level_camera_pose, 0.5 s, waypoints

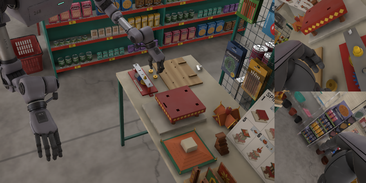R -300 797 583, -5 94 -33, 61 -23 -76, 96, tips 15 -12 123, 26 105 124, 5 106 125, -16 106 122, -40 102 103. L 119 995 1297, 0 100 0, -69 0 73, 42, tips 15 -18 124, 23 -75 125, 5 -76 126, -11 -40 66, -27 -38 59. Base. Camera 1065, 1 67 74, 100 -1 0
R425699396495594467561477424096t500500500i500500500m500500500r500500500l500500500 L530749574500600500431500573042t500500500i500500500m500500500r500500500l500500500 B500500500

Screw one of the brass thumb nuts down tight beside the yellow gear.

L531751575500600500439500580042i501499500
